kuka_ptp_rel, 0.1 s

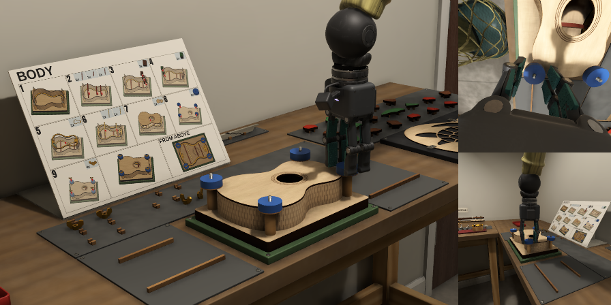R joints 143 25 18 139 -77 -31 11, 491 -191 981, 1 1 -100, 90 -44 0, 44. Torso joints 711. Base. Camera -67 938 1437, 56 -76 -33, -82 -58 -4

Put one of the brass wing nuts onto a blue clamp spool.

PTP_REL {A1 0.42, A2 0.17, A3 0.23, A4 0.09, A5 0.65, A6 -0.36, A7 -0.44}
GRIP(52.1)
